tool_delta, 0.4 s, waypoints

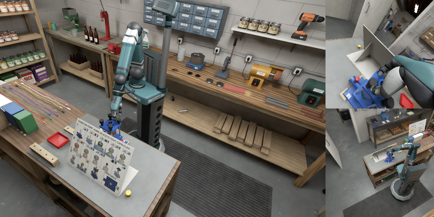R -220 751 845, 7 100 -3, -31 0 -95, 21, tips 15 22 124, 15 73 125, 6 43 74. Base. Camera 1008, 6 61 79, 100 -9 0

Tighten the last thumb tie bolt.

R436542487501486496501t500500500i500500500m500500500 B500500500
